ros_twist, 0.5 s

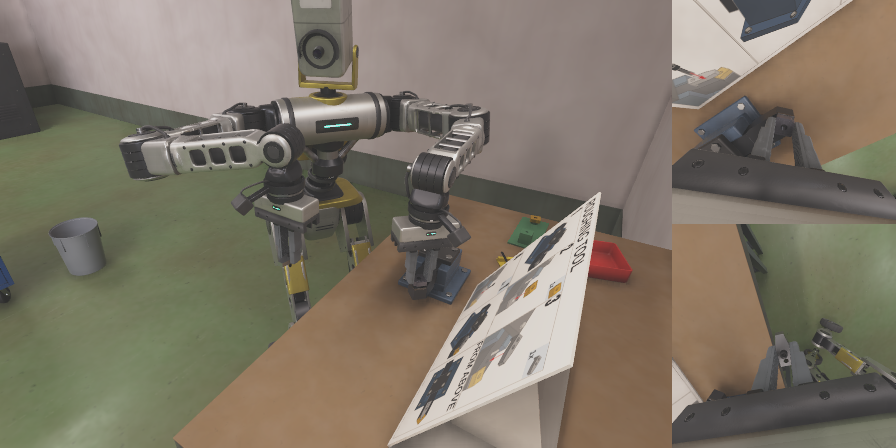R 442 -223 122, 0 0 -100, -82 -58 0, 17. L 537 5 80, 0 0 -100, -17 -99 0, 25. Base. Camera 1029 -356 524, -81 31 -49, 36 93 1

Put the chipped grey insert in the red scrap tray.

right_twist: {linear: {x: 0.000, y: 0.000, z: 0.000}, angular: {x: 0.00, y: 0.00, z: 0.00}}
right_gripper: {position: 0.000}
left_twist: {linear: {x: 0.009, y: 0.153, z: 0.069}, angular: {x: 0.04, y: -0.10, z: 0.18}}
left_gripper: {position: 0.000}
cmd_vel: {linear: {x: 0.000, y: 0.000}, angular: {z: 0.000}}
